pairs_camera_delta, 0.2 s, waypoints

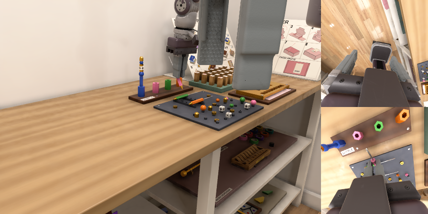R 63 -115 985, -9 92 38, 81 -15 57, 11. L 65 -43 274, -2 94 33, -15 -33 93, 94. Base. Camera 303, 3 -94 -33

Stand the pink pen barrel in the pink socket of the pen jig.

R: position x=-8 y=-4 z=+5 rotation rx=+5.0 ry=-7.6 rz=+2.6 grip=-3 | L: rotation rx=+0.1 ry=+0.0 rz=+0.1 | base forward=+0 left=+0 turn_left=+0.0
